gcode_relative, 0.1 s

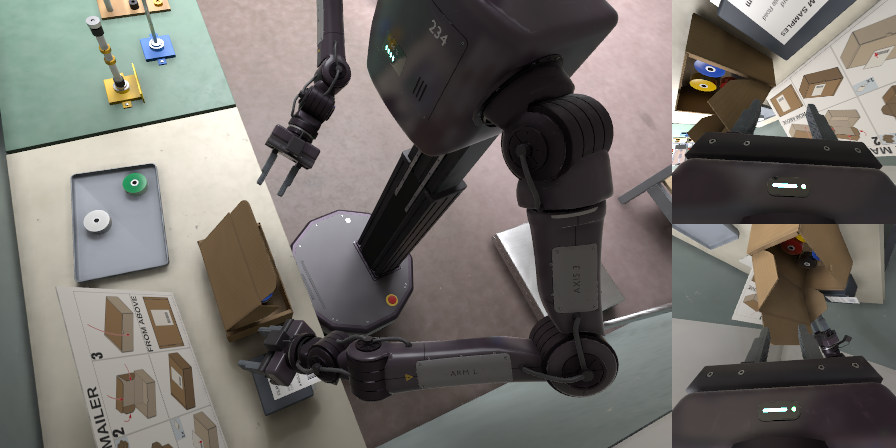R 326 -67 1010, 75 55 -36, -65 69 -32, 40. L 488 229 950, 50 -43 -75, 79 58 19, 65. Base. Camera 519 358 1819, -31 -32 -90, -88 45 15

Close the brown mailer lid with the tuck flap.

T1 G91 G1 X3.0 Y4.6 Z6.6 A-1.2 B-1.2 C3.7 S40.0
T2 G91 G1 X12.7 Y-4.7 Z-1.4 A1.3 B0.7 C-3.8 S65.4
